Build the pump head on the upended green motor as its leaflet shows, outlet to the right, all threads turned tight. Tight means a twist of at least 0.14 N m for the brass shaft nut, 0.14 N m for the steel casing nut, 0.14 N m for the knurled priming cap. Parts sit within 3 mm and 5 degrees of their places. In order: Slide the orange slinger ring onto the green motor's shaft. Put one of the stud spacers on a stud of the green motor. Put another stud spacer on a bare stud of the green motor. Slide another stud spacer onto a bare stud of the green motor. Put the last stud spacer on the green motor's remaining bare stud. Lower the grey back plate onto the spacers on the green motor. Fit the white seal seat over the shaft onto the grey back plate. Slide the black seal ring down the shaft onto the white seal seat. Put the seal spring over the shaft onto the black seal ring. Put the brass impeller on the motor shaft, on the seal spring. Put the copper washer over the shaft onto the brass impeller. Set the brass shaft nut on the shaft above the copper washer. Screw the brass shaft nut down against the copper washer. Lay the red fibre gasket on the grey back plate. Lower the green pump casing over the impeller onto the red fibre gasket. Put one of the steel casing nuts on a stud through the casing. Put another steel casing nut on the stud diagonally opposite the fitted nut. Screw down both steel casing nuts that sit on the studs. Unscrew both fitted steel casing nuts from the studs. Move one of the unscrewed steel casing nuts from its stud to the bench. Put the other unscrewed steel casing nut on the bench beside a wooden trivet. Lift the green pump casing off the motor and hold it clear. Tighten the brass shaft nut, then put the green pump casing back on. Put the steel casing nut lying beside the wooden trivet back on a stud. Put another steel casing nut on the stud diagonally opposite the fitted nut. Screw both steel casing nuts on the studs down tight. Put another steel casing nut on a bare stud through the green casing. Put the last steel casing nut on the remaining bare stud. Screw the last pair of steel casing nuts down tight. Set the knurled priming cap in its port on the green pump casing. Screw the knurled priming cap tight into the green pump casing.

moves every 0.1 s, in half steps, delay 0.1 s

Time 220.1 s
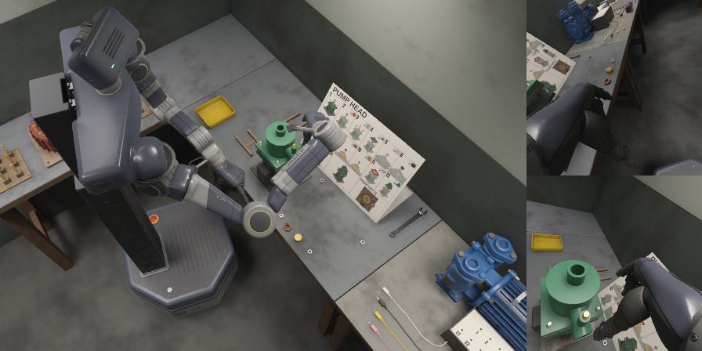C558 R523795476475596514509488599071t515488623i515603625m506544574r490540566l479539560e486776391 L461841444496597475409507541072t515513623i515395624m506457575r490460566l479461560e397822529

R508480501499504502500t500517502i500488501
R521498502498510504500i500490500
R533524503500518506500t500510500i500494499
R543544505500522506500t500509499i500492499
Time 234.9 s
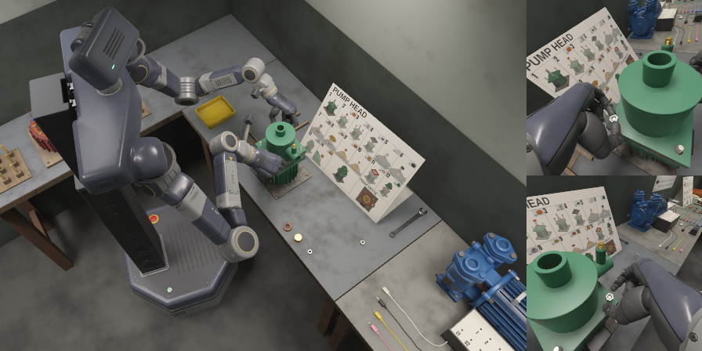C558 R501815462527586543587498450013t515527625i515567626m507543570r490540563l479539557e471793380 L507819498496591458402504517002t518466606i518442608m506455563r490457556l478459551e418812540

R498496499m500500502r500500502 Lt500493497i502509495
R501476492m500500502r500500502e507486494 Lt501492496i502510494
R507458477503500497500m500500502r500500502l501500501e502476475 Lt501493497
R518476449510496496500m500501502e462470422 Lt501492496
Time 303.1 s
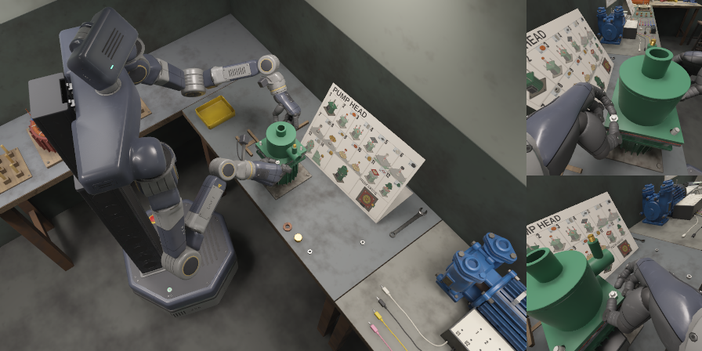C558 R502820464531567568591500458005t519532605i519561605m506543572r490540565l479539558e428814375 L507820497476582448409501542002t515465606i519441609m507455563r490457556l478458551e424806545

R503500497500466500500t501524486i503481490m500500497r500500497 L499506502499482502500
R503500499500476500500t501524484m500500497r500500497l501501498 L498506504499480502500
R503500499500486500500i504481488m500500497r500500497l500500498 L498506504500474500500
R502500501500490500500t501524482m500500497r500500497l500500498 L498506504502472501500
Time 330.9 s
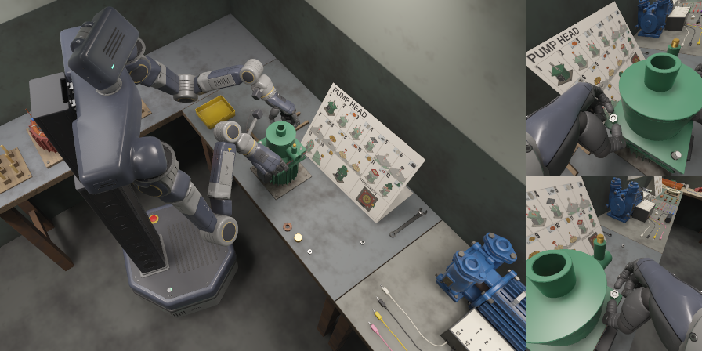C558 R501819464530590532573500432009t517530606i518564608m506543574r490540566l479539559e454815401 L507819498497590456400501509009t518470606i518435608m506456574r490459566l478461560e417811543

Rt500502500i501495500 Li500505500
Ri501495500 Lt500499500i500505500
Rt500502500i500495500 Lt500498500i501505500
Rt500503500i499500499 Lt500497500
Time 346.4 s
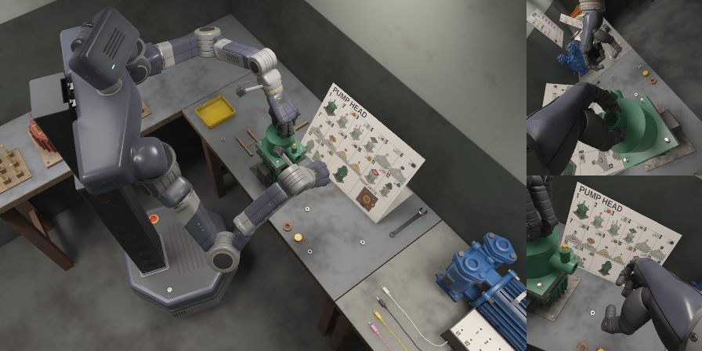C558 R524803438485597521582500557023t516521607i517573608m506544574r490540566l478539560e460802378 L504796481500600500443500582026t516474624i523433625m507433625r490460563l479461557e442770558

Lr500500497
Lt502473491i499513496m499514495r500500497l500500498
Lt501476493i499511497m500512496r500499497l500500498
Ll500500498
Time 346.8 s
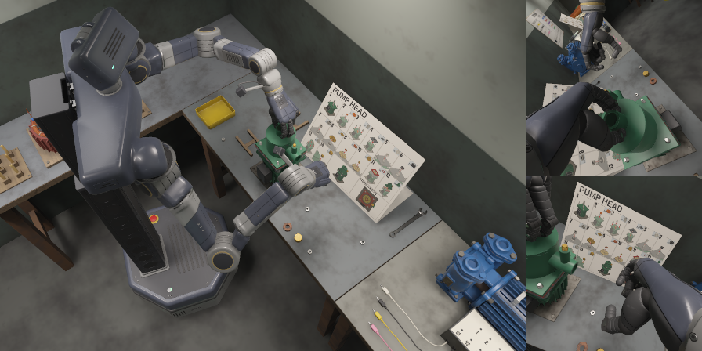C558 R524803438485597521582500557023t516521607i517573608m506544574r490540566l478539560e460802378 L504796481500600500443500582026t516474624i523434625m506433625r490460560l479461554e442770558

Ll500499498
Lt501473491i498513496m499514495r499499499
L497496501t502470489i498515495m499515494r499499499l500499499
Lt502467487i498516495m499517493l500499499
L500492500t501474491i498512496m499513494r500499499
L500488500i498513496m499514494l500499499
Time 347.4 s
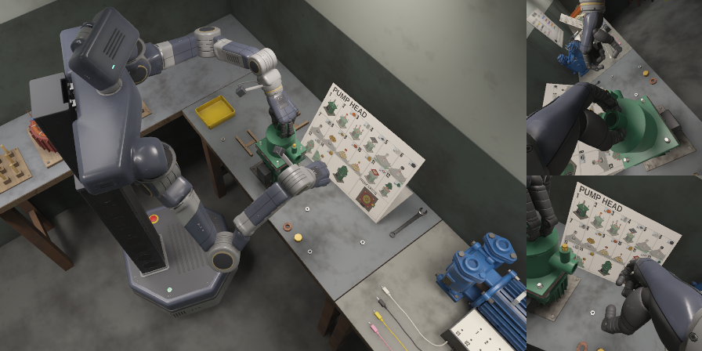C558 R525803438485597521582500557023t516521607i517573608m506544574r490540566l478539560e460802378 L504796481500600500443500582025t516474624i524434625m506433625r490458557l478459551e443770558

L497482501t502470489i498514495m500515494r500498499
L497478501t502467487i498516495m500517493
L496476500e503482503
L496474500
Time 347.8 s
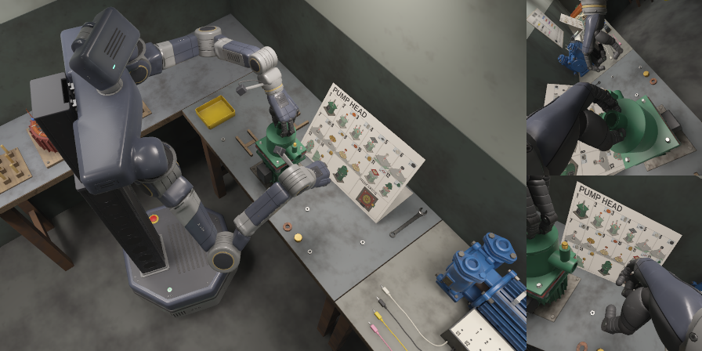C558 R525804438485597521582500557023t516521607i517573608m506544574r490540566l478539560e460802378 L504794481500600500443500582025t515474624i524434625m506433625r490457556l478458551e443769558

L496466500
L497468501
L497470501
L496474500
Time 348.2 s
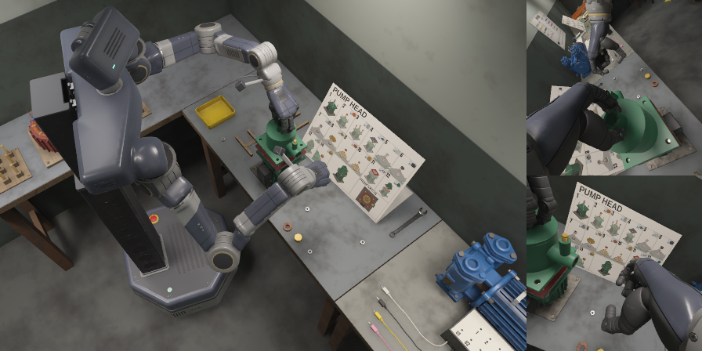C558 R525803438485597521582500557023t516521607i517573608m506544574r490540566l478539560e460802378 L504789481500600500443500582025t515474624i524434625m506433626r490457556l478458551e444766558

hold
L497490501
hold
hold
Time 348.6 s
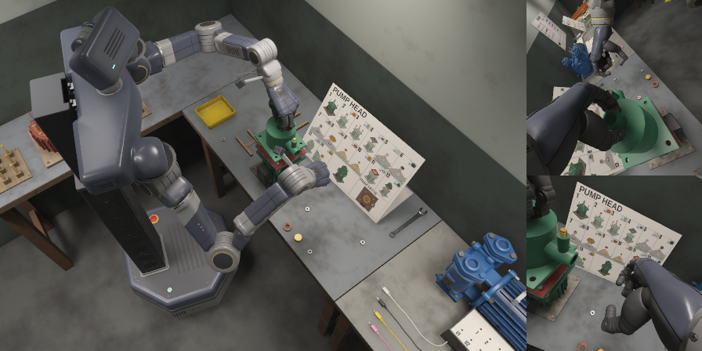C558 R525803438485597521582500557023t516521607i517573608m506544574r490540566l478539560e460802378 L504787481500600500443500582025t514473624i524434625m506433626r490457556l478458551e444764558

L499476497
L500456496
L497436497
R496498500 L493430506
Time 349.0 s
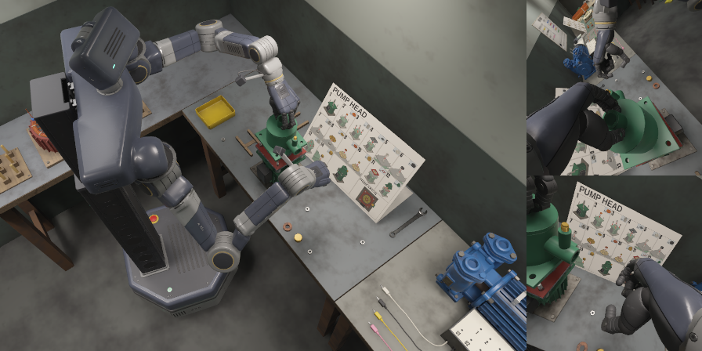C558 R525803438485597521582500557023t516521607i517573608m506544574r490540566l478539560e460802378 L504783481500600500443500582025t514473624i524434625m506432626r490457556l478458551e446762557

L477444536e486472524
L459466570
L449486594t504468487m499518491
L450498601
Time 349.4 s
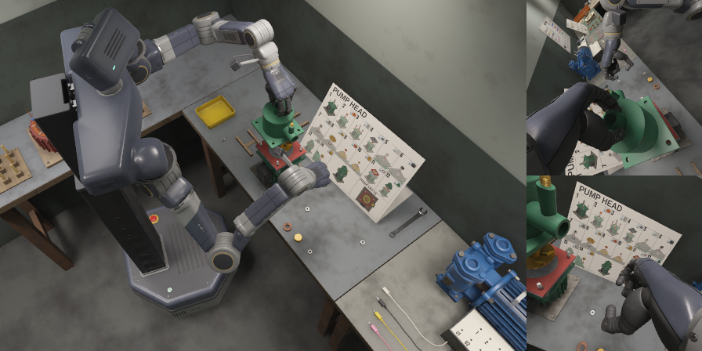C558 R525804438485597521582500557023t516521607i517573608m506544574r490540566l478539560e460802378 L500772487500600500443500582025t514473624i524434625m506432626r490457556l478458551e443757562

L459512602e430530556
L468522601500500500500e428530549
L475532600e434538536
R496498505 L480538598e437540526
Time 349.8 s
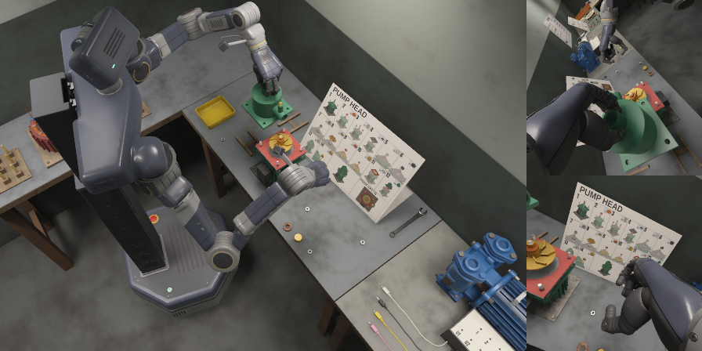C558 R524803439485597521582500557023t516521607i517573608m506544574r490540566l478539560e460802378 L491776512500600500443501582024t515473624i524434625m504433625r490457556l478458551e424767576

R482500534496502498500 L482540598e440536521
R464500567495506496500 L484540599e444532516
R453500589493508495500 L482540598e450526512
R449500598493510495500 L482540598e453524509
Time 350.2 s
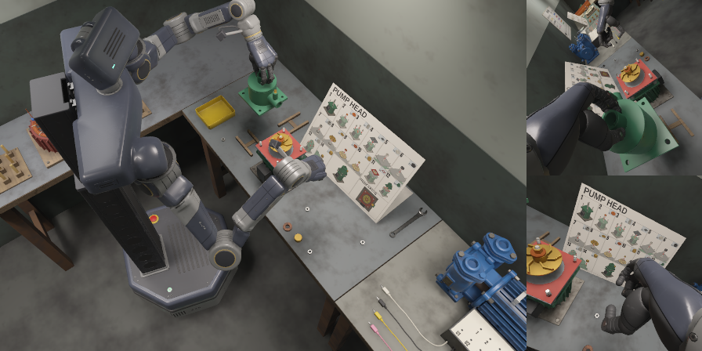C558 R521804446487597520583500555023t516521607i517573608m506544574r490540566l478539560e461803380 L488785531500600499443501582024t515473624i524434625m504433625r490457556l478458551e414773579

R448500602493510495500 L482540596e457520506
R448500602493510495500 L485546591e464518503
R451502594493508495500 L487556575e470522499
R456508581495508496500 L489564558e476526495
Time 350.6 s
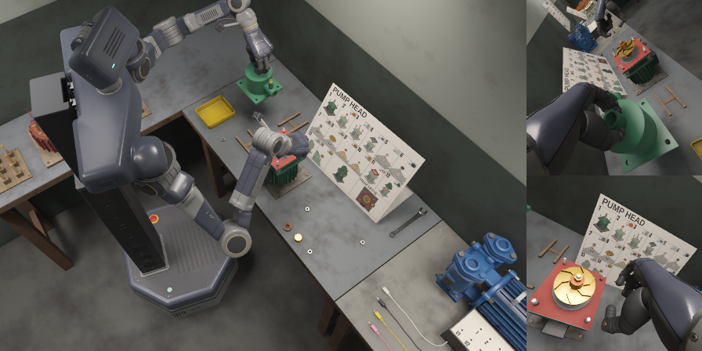C558 R510804468491598515587500549023t516521607i517573608m506544574r490540566l478539560e467802390 L485796553500600499443501582024t515473624i524434625m504433625r490457556l478458551e404778580

R472520553496506498500 L491570537e480530490
R485530522498502499500 L494574521e484532485
R494520504 L497578507e488534482
R497506497 L498578499e492534482
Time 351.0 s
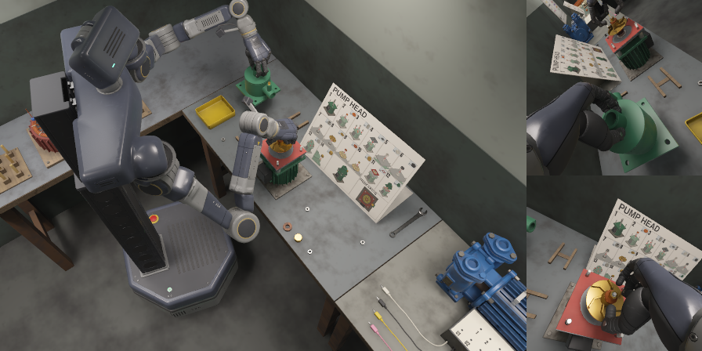C558 R504808481494599512589500546023t516521607i517573608m506544574r490540566l478539560e471802398 L483813563500600499443501582024t515473624i524434625m504433625r490457556l478458551e399785578

L500570496e494530483
L499558497e497522486
L499542497t502469488i497516494m501519491e498516488
L499528497e499512491
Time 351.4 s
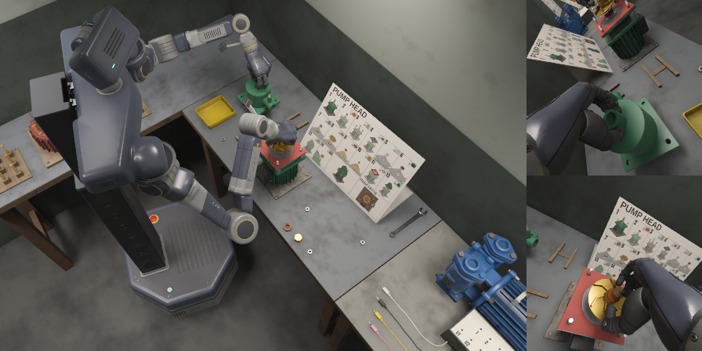C558 R504809481494599512589500546023t516521607i517573608m506544574r490540566l478539560e470803398 L483831563500600499443500582024t515473624i524434625m504433625r490457556l478458551e397793573

L498518495e500508494
L498512495e502506496
R499498497 L499504497e503502499
Le503498499
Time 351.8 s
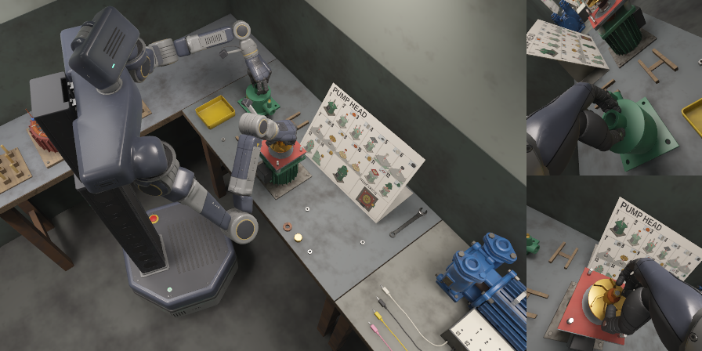C558 R504809481494599512589500546023t516521607i517573608m506544574r490540566l478539560e470803398 L483836563500600500443500582024t515473624i524435625m505433625r490457556l478458551e396795572

hold
hold
hold
hold
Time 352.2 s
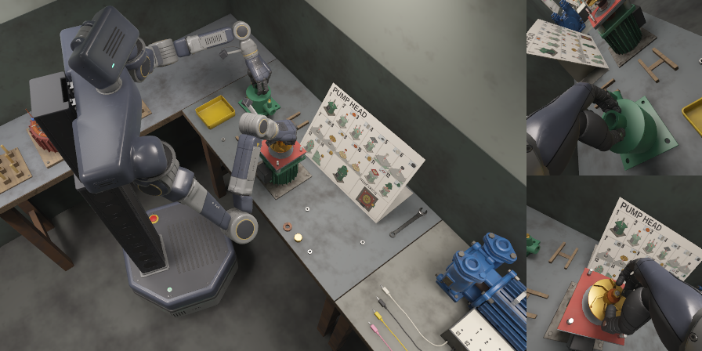C558 R504809481494599512589500546023t516521607i517573608m506544574r490540566l478539560e470802398 L483837563500600499443501582024t515474624i524435625m505433625r490457556l478458551e396795572

R498498495
R499498493
hold
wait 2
R498506499
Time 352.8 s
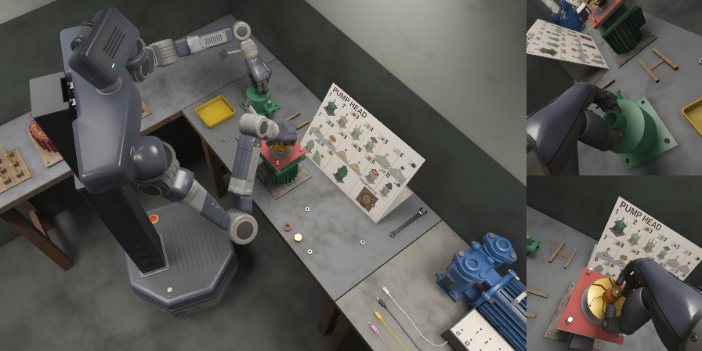C558 R504809480494599512589500546023t516521607i517573608m506544574r490540566l478539560e470803398 L483837563500600499443501582024t515474624i524435625m505433625r490457556l478458551e396795572

R498512499
R499514497
R499510497
R499506497
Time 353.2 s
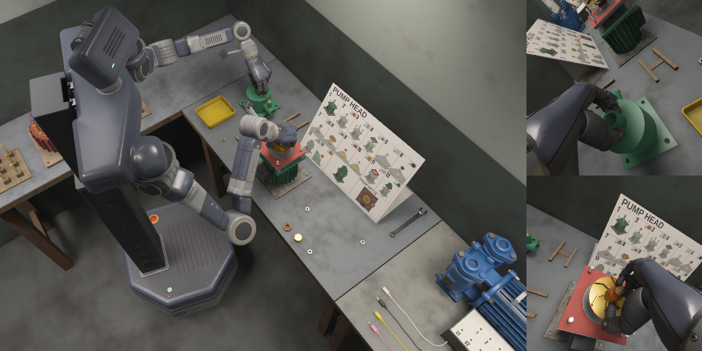C558 R504812480494599512589500546023t516521607i517573608m506544574r490540566l478539560e468804397 L483837563500600499443501582024t515474624i524435625m505433625r490457556l478458551e396795572

hold
hold
Rt501504500i501496500
Rt501505500i501495500
Ri501495500
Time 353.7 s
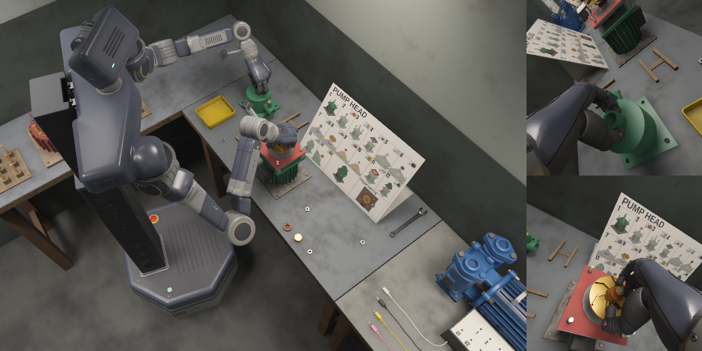C558 R504812480494599512589500546020t517523607i517570608m506544574r490540566l478539560e468804397 L483837563500600499443501582024t515474624i524435625m505433625r490457556l478458551e396795572

Rt500503500i500495500
Ri500495500
Rt500502500i500500499
Rt500499499i500499499
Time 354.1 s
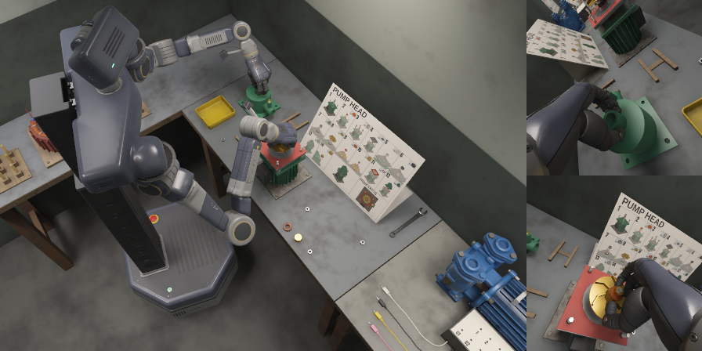C558 R504812480494599512589500546014t517526607i517566608m506544574r490540566l478539560e468804397 L483837563500600499443501582024t515474624i524435625m505433625r490457556l478458551e396795572

Rt501509496i502489495m500500498r500500499l501501498
Rt502519492i504480490m500500497r500500497
Rt503525488i506475484m500500497l501500497
Rm500500497r500500497l501500497
Rt503526486i506474483m500500497r500500497
R499500497500498500500m500500497r500500497l500500498
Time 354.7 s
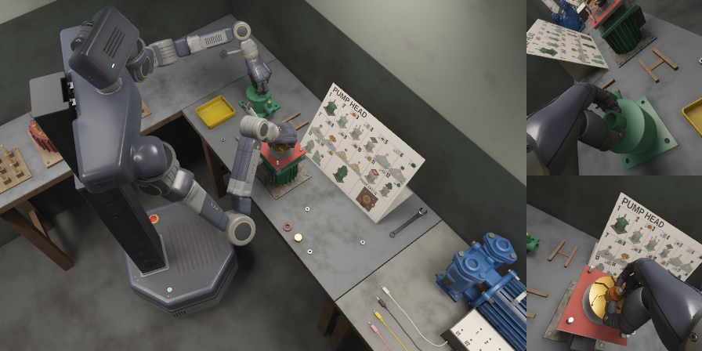C558 R504812480494599512589500546012t517528606i517565608m506544570r490540563l479539557e468804397 L483837563500600499443501582024t515474624i524435625m505433625r490457556l478458551e396795572

R499500497500486500500m500500497r500500497l500500498
R499500497501476498500
R498500499501480498500i506473482m500500497r500501497l500501498
Li498514496
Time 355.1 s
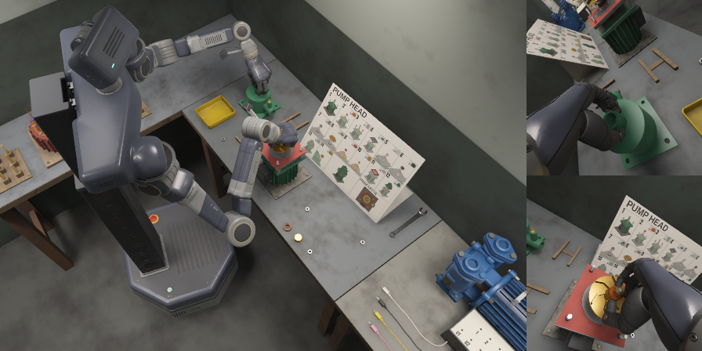C558 R504812480493599511585500553011t519528607i517565608m506544567r490540559l479540554e468804396 L483837563500600499443501582024t515474624i524435625m505433625r490457556l478458551e397795572

hold
Rm500501498r500501499l500501498
R498500499502496501500
R498500499502488501500
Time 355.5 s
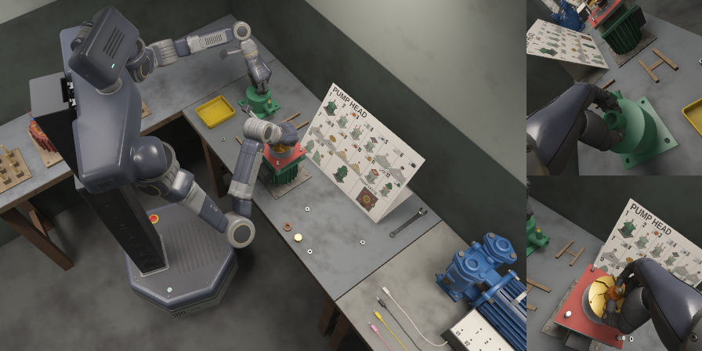C558 R504812480493599511583500556012t519528607i517565608m506544564r490541557l478541552e468804396 L483837563500600499443500582024t515474624i524435625m505433625r490457556l478458551e397795572

R497500501500482500500r499501499
hold
R496500500500494500500t499520490i505478487
Rt499507497i501492497r501500500
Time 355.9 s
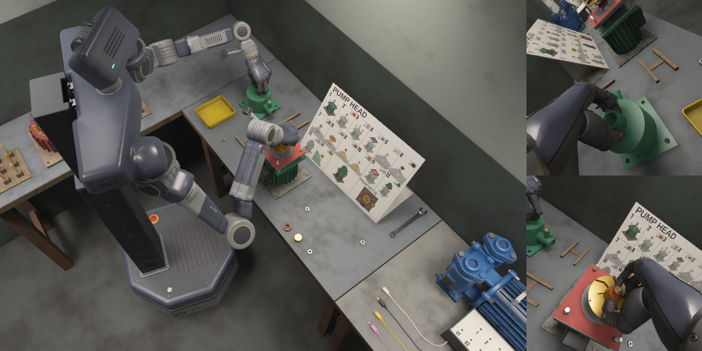C558 R505812480492599511578500562012t521528607i517565608m506545563r490542556l478541551e468803395 L483837563500600499443500582024t515474624i524435625m505433625r490457556l478458551e397795572

Rt500499500i500501500 Lt502468488i497515495
Rt500498500i500502500
Rt500496501i500504500
Rt499495501i499504500
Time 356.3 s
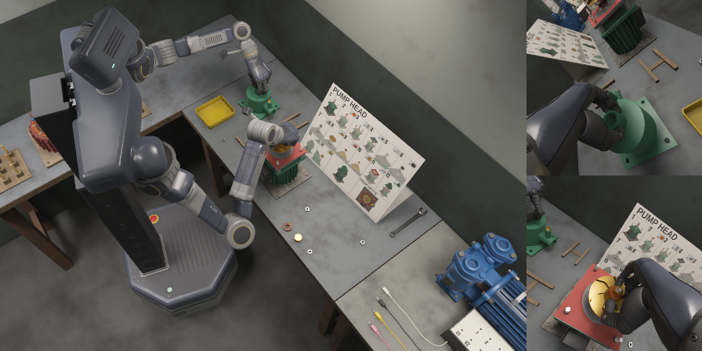C558 R504812480491599511577500563015t520527607i517567609m506545563r491542556l478541551e468804395 L483837563500600499443501582025t515474624i524435625m505433625r490457556l478458551e396795572

Rt498494500i499507499m500499505r499499504l501498502
Rt497495500i499506499m500498507l500498505
Rt497497499i500503499m500499507r500499507l500499504
Rt497498499i500499500m500500506l500500505
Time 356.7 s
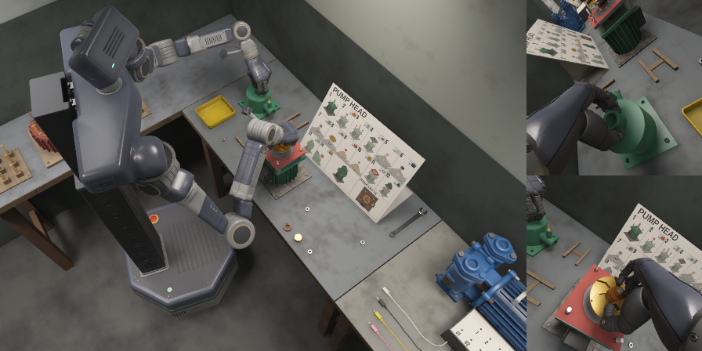C558 R504812481491599511577500564023t519521607i516574608m506543568r490541559l479540553e468803395 L483837563500600499443501582025t515474624i524435625m505433625r490457556l478458551e396795572

Rr500499505l501500504
Rt500501500r500500502l501500503
Rm500500501r500500501
Rr500500501l500500501
